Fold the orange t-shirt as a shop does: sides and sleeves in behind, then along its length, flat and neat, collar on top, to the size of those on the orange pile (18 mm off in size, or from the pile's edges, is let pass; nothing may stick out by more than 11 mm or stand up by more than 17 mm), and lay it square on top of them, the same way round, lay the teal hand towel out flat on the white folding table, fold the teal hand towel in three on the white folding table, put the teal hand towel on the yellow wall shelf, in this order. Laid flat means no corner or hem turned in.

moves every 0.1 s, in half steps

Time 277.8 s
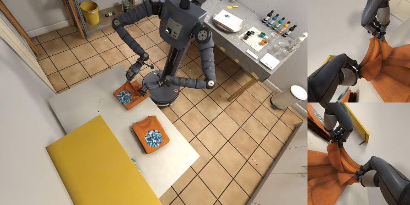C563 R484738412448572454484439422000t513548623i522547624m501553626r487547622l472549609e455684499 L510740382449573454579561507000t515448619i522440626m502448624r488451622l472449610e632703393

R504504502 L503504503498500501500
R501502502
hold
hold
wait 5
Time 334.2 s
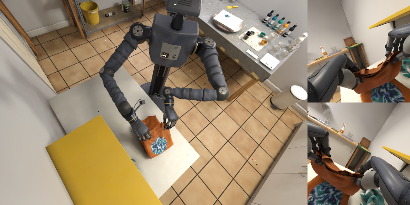C563 R519712293541586470550451429001t518537625i522554627m508552627r487547622l472549609e448697391 L546714308485580441462550578003t513467625i521448626m502450627r487452622l472451609e621666348

R487520520493500495500 L487522520494500497500
R487522520493500495500 L489520520493500495500
R487522520494500497500 L489522520493500495500e473510498
R487522520494500497500 L489522520493500495500
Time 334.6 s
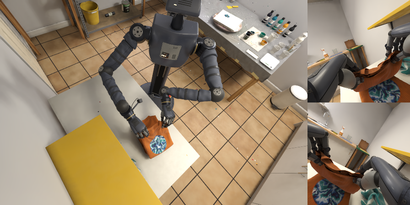C563 R517717297544583466549446431001t518537625i522554627m508553627r487547622l472549609e445701397 L544719312487577437464555575003t513467625i521448626m501450627r487452622l472451609e616669347

R487522520493500495500 L486522518494500497500
R489524520493502495500 L488522518494500497500
R489524520494502497500 L490524517493500495500
R489524520494500497500 L488524518491500495500
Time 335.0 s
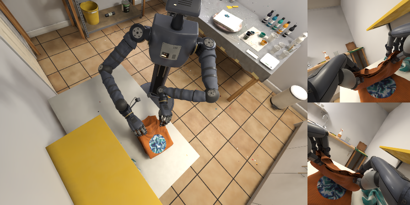C563 R514722301546580461546441434001t518537625i522554627m508553627r487547622l472549609e442705404 L542724316490574433466560572003t513467625i521448626m501450627r487452622l472451609e610673348

R488524518493500495500 L488524518491502495500
R488526518493500495500 L488524518493502495500e481528507
R488526518491500495500 L490522517493500495500
R488524518491500495500 L490524517491500495500
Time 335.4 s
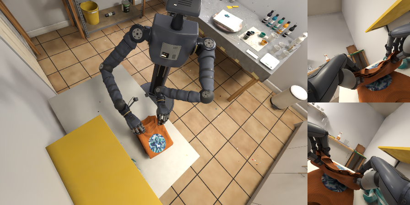C563 R511727305549575456544435438001t518537625i522554627m508553627r487547622l472549609e442709410 L539729319492570429469566568003t513467625i521448626m501450627r487452622l472451609e605679349

R490524517493500495500 L490524515491500495500
R490526517493500495500 L486526518494502497500e481530511
R490524515493500495500 L480524519496504499500e510580531
R494520513494500497500 L489520512494500497500e541618553
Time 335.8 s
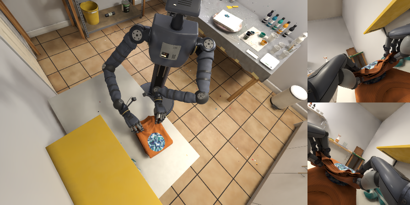C563 R509732308552571453541431441001t518537625i522554627m508553627r487547622l472549609e444715417 L536734323492567426471569566003t513466625i521448626m501450627r487452622l472451609e603689353

R497514508496500499500 L506514503e537592548
R497510505498500498500 L506508503496498499500e517542524
R496504503 Le505514507
hold
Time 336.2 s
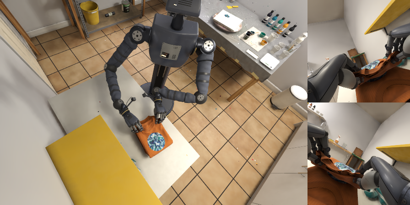C563 R509734309553570451540429442001t518537625i522554627m508553627r487547622l472549609e447719420 L536736323495565424471572564003t513466625i521448626m501450627r487452622l472451609e607702359

hold
hold
L502500500
hold
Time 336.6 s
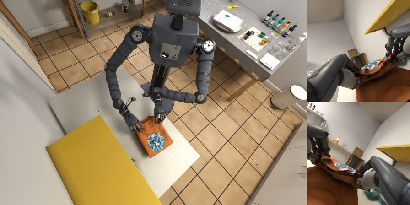C563 R509734309552570451540429442001t518537625i522554627m508553627r487547622l472549609e446718420 L536736323494565424471572564003t513466625i521448626m501450627r487452622l472451609e608702359

R500500500
hold
R500502502498500500500 L500502502498500498500e503506506
R499504504 L499504504e501514510
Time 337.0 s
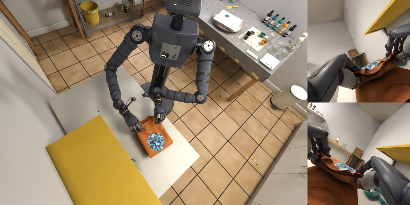C563 R509734310552570451541429443001t518537625i522554627m508553627r487547622l472549609e447719420 L536736324495565424472572563003t513466625i521448626m501450627r487452622l472451609e608702360

R497508506496500499500 L497508506496500499500e500518512
R495510509493500495500 L495510511494500497500e496520513
R494516513493500495500 L494514513493500495500e492520515
R494516513493500495500 L492516513493500495500e490522517
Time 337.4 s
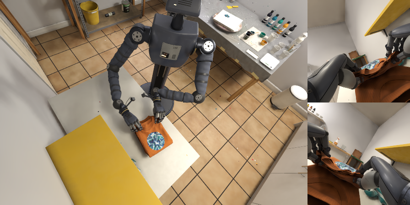C563 R508737312554566448538425446001t518537625i522554627m508553627r487547622l472549609e450723424 L535738326497561421474576560003t513466625i521448626m501450627r487452622l472451609e607707362

R494518513491500495500 L492516513491500495500e490522517
R492520515491500495500 L494516513491500495500e490522517
R492518513493500495500 L494518513491502495500e492520517
R492518513493502495500 L494518513493502495500e493520519
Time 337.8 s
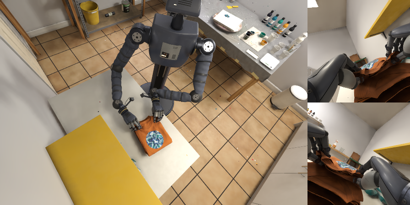C563 R506741314557560444535421450001t518537625i522554627m508553627r487547622l472549609e457728429 L534742328498556417477580555003t513466625i521448626m501449628r487451623l472451609e605711366

R493518511494502497500 L493516511494500497500e494520519
R495514511494502497500 L493516509495500497500m504515491e494520517
R495510507 L495516507498502498500e498516514
R496508503498500498500 L497514504500502498500r502508496e502514514
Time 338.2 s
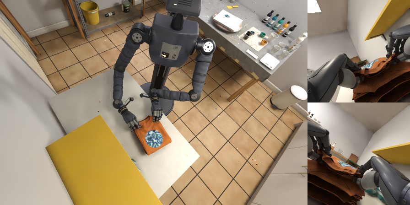C563 R505743316557557441533418453001t518537625i522554627m508553627r487547622l472549609e461731432 L533743330499553415479583552003t514465625i521447626m503447628r487450623l472451609e603715370

hold
R500504500
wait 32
Li497526487
hold
hold
hold
hold
hold
R500500498
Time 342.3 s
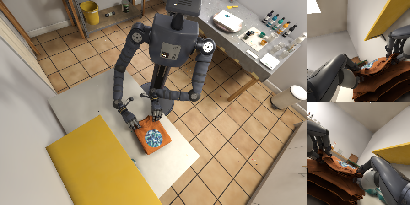C563 R505743316557556441533418454001t518537625i522554627m508553627r487547622l472549609e462731432 L533744330499553415480583552003t514465625i522447626m504447628r488453622l472451609e604716371

R500498498 L502506500e506510511
R500496500 L502502500e508514515
R498494500 L500500500e506512511
R498496502 L498500502e503510510
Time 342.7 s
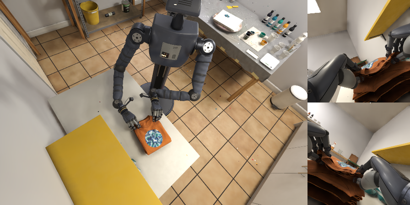C563 R505742316557557441533418453001t518537625i522554627m508553627r487547622l472549609e461731432 L533743330499553415480583552003t514465625i522447626m504447628r488454621l472451609e605718373

R498496502 L499500504r501504498e504512512
R497498505 L497500505500500500500e502512514
R495500507498500498500 L497502506498500500500e500512514
R495502509 L495502507e498512514
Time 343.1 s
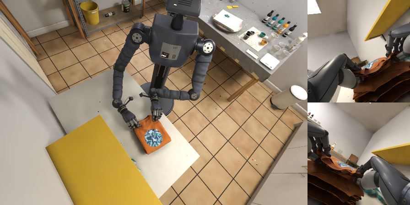C563 R504742317558556440533417454001t518537625i522554627m508553627r487547622l472549609e461731433 L532743331500552415480583551002t514465625i522447626m504447628r488454621l472451609e605720375

R497502506 L495502507500500500500e498512514
R497500505 L495504507e500512516
Le500510514
R498500502 L498502502500500500500
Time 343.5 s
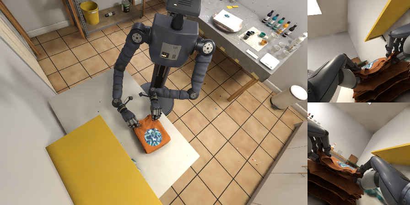C563 R504742318558556440532417454001t518537625i522554627m508553627r487547622l472549609e461731434 L532743332500552414480584551002t514465625i522447626m504447628r488454621l472451609e605722378

hold
hold
hold
Rt502537481i497477489m497487493r500501500l500501500 Lt506463482i497524489m501515492r500502499l500499500e503506506
R500498500t500522490i498491496m496496496r500507500l499507501 L500498500t504477491i498511495m501505495r499494500l499495500
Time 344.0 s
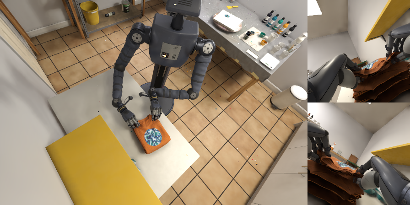C563 R503742318558556440532417454001t518537625i522554627m508553627r487547622l472549609e461731434 L531743332500551414480584550003t514465625i522447626m506447628r488454621l472451609e605723379

R500494500t498501497i500504498m497506498r500512500l499513501 Lt501498499i499495499m498493498r499482502l499488501e506508511
R500494500t497491500i500510499m498511499r500513500l499515500 L500496498t500506500i500489499m497490498r499479502l500487500e506510515
R500496500t498489500i500510498m498511499r501508499l500509499 L500496500t501508500i500488499m498490498r501487500e504510514
R500496500t498490501r500507500l501506499 L500494500t501508500i500491499m499492499r501496499l501494499e504508512
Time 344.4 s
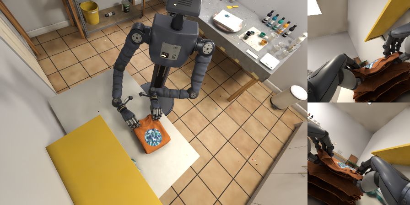C563 R503741318558556440532417454013t516533624i522562626m505562625r487560622l471563610e460731435 L531743332500552415480584551013t515467624i521439626m505439626r487436623l472438610e606725381

R500494500t499497500i500502500m499502500 L500496500t501507500i500497500m499497500l500495500e504508512
L500496500t500505500i500501500m500501500e504508512
R500498500m500499500r500501500 Lt500501500i501500500m501500500r500503500l500501500
R500498500i500499500m500499500 Lt500492499i500502499m501501499l500503500
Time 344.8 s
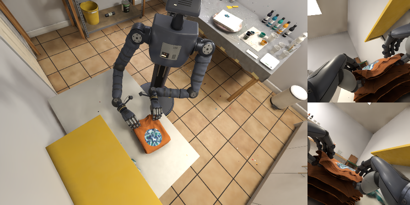C563 R503740318558556440532417454023t514528624i521566625m504565625r487565622l472567609e460731435 L531741332500552415480584551024t515473624i521434625m504435625r488435622l472433609e607726384

Lt501485497i500505498m500502499r500503500
Lt501480494i499509497m500504498
Lt501485495m500504499
Lt501492498i500504500l500501500
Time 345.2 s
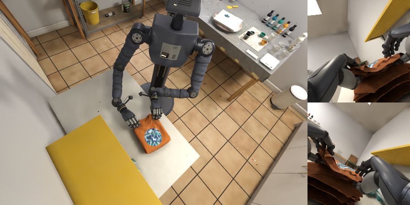C563 R503740318558556440532417454022t514528624i521565625m504565625r487565622l472567609e460731435 L531742332500552415480584551007t516459621i521438624m504437624r488438622l472436609e607726384

Lt500496499i500502500m500501500r500501500
Lt500499500i500501500r500502500l500502500
R498500502 L500500502t500501501i500501500m500500501e501504508
R497500506 L499500506t500503501i500500501e500510516
R495502511 L495500511t500503501r500501500l500501500e496512519
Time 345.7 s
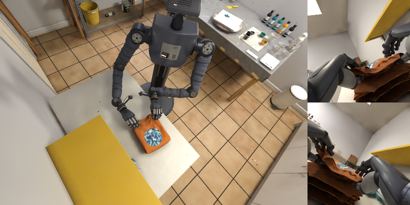C563 R503740319558556440532417454022t514528624i521565625m504565625r487565622l472567609e459730435 L531742333500552415480584551010t516462623i521437625m504437625r488440622l472438609e607727385

R494502513 L492500513r500502500l500502500e493512519
R490502515 L490502515e491512521
R488502518 L488502518t500501501e491512521
R488502518 L488502518e491512523
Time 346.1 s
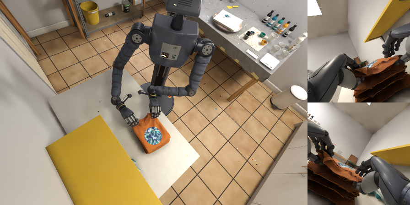C563 R501741323558556440532417454022t514528624i521565625m504565625r487565622l472567609e458730438 L529742336500552415480584551013t516465624i521437625m504437625r488442622l472440609e605730390

R490502517 L490502517e491510521
R490502517 L491502519m500501500r500501500
R490502517 L488502518l501501500
R488500518 L488502518
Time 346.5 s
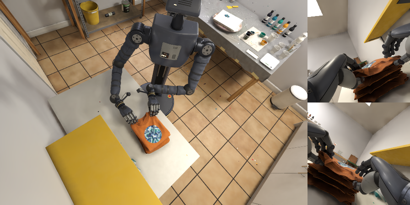C563 R499741326558556440532417454022t514528624i521565625m504565625r487565622l472567609e458730442 L526742340500552415480584551014t515466625i521437625m504438625r488442622l472441609e603732393

R488500518 L488502518m500501500
R488502518 L489500520
R490502517 L491500519i500501500r500501500e491508521
R490500517 L490500517e492510527
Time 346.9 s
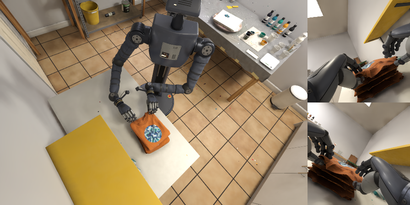C563 R496742330558556440532417454022t514528624i521565625m504565625r487565622l472567609e457730446 L524743344500552415480584551013t515465625i521437625m504438625r488443622l473441609e600733396

R490498517 L490500517502500500500e491510523
R490498517502500502500 L490498515504500501500t500499500l500501500e490506515
R490496515505500503500 L490496515505500503500m500501500
R490492515505500503500 L490492515505500503500
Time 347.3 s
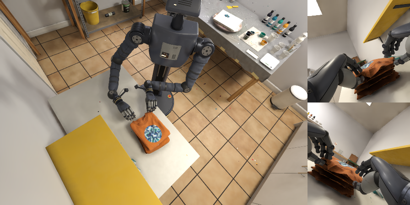C563 R494741334557557441533418453022t514528624i521565625m504565625r487565622l472567609e454728450 L522742347499554416479582553012t516465625i521438625m504439625r488443622l473442609e598734400

R490492515506500503500e471482512 L490490515505500503500i500501500r500501500
R492490513e473480510 L492490515505500503500t499507500i500498500m500496500r500491500l500491500
R493490511502500502500e481486509 L493492511
R497492508502500502500 L495496507502500502500
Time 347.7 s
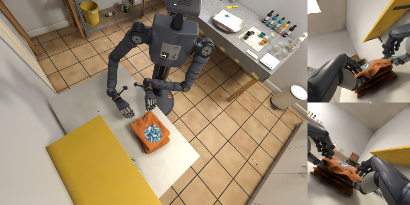C563 R492739337556560443535421450022t514528624i521565625m504565625r487565622l472567609e449725452 L520740351498556417477580555019t515470625i521436625m504436625r488436622l473434609e597734402

R497496505 L497498505t500502500i500499500
hold
R500500500
hold
hold
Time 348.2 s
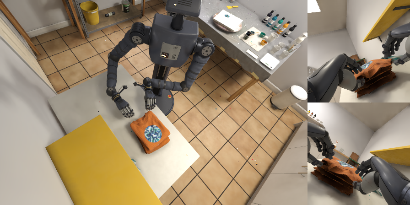C563 R492739337556561443535421450022t514528624i521565625m504565625r487565622l472567609e448724453 L520740351498557418477580556021t515471625i521436625m504435625r488434622l473433609e596734402

R500494500502498502500t501494500i500507500m500507500r500507500l500507500 L502492500502502498500t500505500i500494500m500495500r500495500l500494500
R502486500503498504500t501489500i500511500m500511500r500511500l500512500 L504484499505504495500t500511500i500488500m500489500r500489500l500488500
R502474498503498508500r500510500 L506472497511508492500
R503466494506498513500 L509462495517512490500
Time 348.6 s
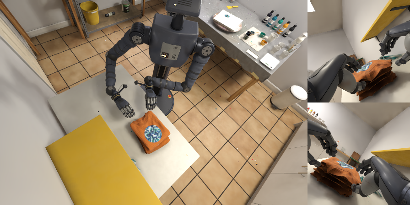C563 R492736337554563445538423449041t515519624i521575625m504574625r487575622l472577609e444721452 L520737351497561421482578560040t515480625i521425625m504426625r488425622l473423610e598734401

R507460489508496517500 L513456488520514485500
R509460489508494517500 L514454484522516483500
R508466485508494517500 L517462479522518483500e524488469
R510474483511496519500 L519474477522518485500e526486468
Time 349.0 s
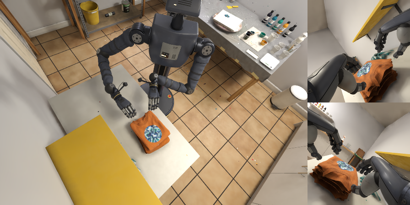C563 R493728335548573451549432446044t515517624i521576625m504576625r487577622l472579609e431708444 L523728348496573432499568573043t515482625i521424625m504424625r488423622l473421609e603733396

R513484480515498518500 L522486471525516489500e528488472
R517492476517498518500 L525494464525516493500
R520494469519500520500 L528498456525518495500
R523494465521500519500 L529498448527518494500
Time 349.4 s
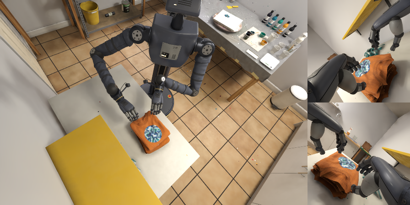C563 R496726330537585462559447439044t515517624i521576625m504576625r487577622l472579609e425697431 L528727341494585447513553584043t515482625i521424625m504424625r488423622l473421609e610730390

R527496458521500519500e516494425 L532498439527518494500
R528498456521502519500 L534498435527518494500
R528496456521502519500 L533498433527516494500
R528496456521500519500 L532498435527516494500e530462456
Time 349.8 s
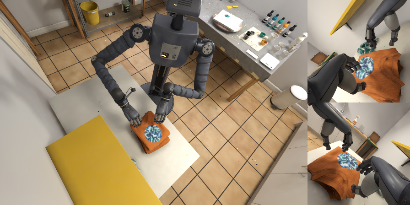C563 R502726320522595478566469431044t515517624i521576625m504576625r487577622l472579609e430697414 L536727326493595470529531591043t515482625i521424625m504424625r488423622l473421609e617724381

R529496458519500520500 L530498437527518494500
R527500462519500520500 L526500440527516494500
R526508466517500518500 L523510444525514495500
R522516471516500516500 L521520449521514493500
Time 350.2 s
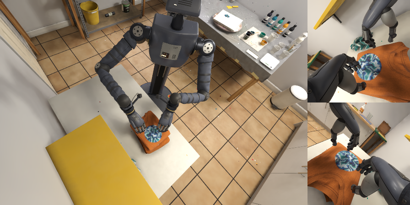C563 R507727312508599492569488428044t515517624i521576625m504576625r487577622l472579609e440695398 L541728314495599490541511591043t515482625i521424625m504424625r488423622l473421609e621716373

R521524473514500512500 L518526455517512492500
R517526477512500511500 L513528462513510494500
R512522486507500509500 L509524475510506497500
R507512491503500506500 L504514485506504497500
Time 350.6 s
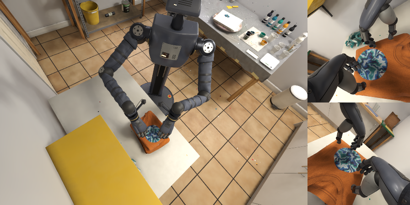C563 R510732308500600500569500428044t515517624i521576625m504576625r487577622l472579609e447694390 L544734307499600500547501588043t515482625i521424625m504424625r488423622l473421609e621712369

R504506497 L501504496
R502500500500500500500 L500500500
hold
R500500500
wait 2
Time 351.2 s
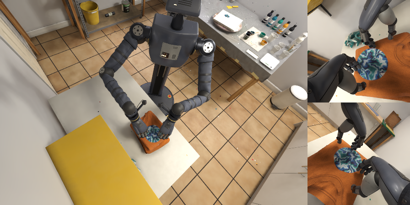C563 R510733308500600500569500428044t515517624i521576625m504576625r487577622l472579609e448695389 L544734306500600500547500588043t515482625i521424625m504424625r488423622l473421609e621712369

L500502500
R500504500 L500504500
R500508500 L500508500
R500510500 L500510500
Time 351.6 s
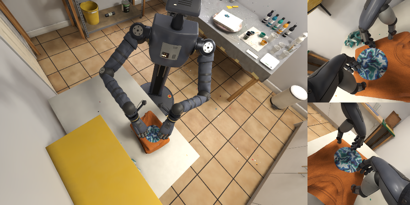C563 R510734308500600500569500428044t515517624i521576625m504576625r487577622l472579609e448695389 L544735306500600500547500588043t515482625i521424625m504424625r488423622l473421609e621712369

R500512502 L500512500
R500516502 L500514500
R500516500 L500514500
R500516500 L500514500
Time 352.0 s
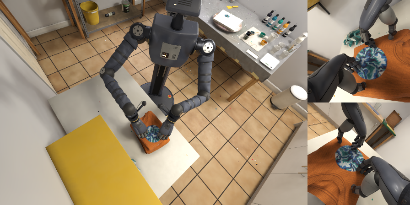C563 R510737308500600500569500428044t515517624i521576625m504576625r487577622l472579609e448696390 L544738306500600500547500588043t515482625i521424625m504424625r488423622l473421609e621713370

R500514500 L500516500
R500514500 L500516502
R500514500 L500512502
R500512500 L500512500
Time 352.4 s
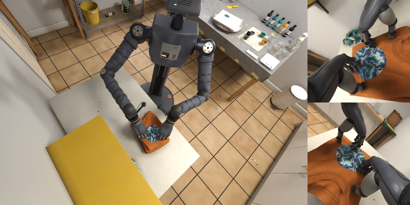C563 R510740308500600500569500428044t515517624i521576625m504576625r487577622l472579609e449697390 L544741306500600500547500588043t515482625i521424625m504424625r488423622l473421609e621714371

R500508500 L500508500
R500506500 L500506500
Rm500501500 Lt501501500
hold
Ri499500500
hold
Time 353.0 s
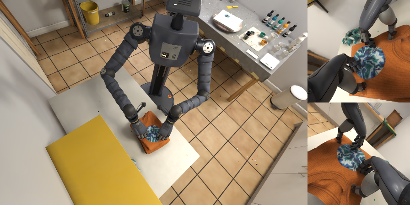C563 R510741308500600500569500428044t515517624i521576625m504576625r487577622l472579609e449698390 L544742306500600500547500588044t515482624i521424625m504424625r488423622l473421609e621715371

hold
R500504500 L500504500
R500506500m501501501 L500508500
R500506500i500501501
hold
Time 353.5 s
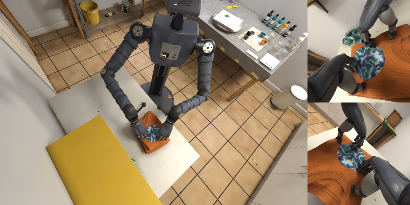C563 R510742308500600500569500428044t515517624i521576626m505576626r487577622l472579609e449698390 L544743306500600500547500588044t515482624i521424625m504424625r488423622l473421609e621715371

Ri501500500
hold
Rt499500501 Lm500499500
hold
Ri500501500m499501500
Li500501500
Lt501501500
L502506498500502500500
R500502498500502500500t500500499 L501506496m499500500
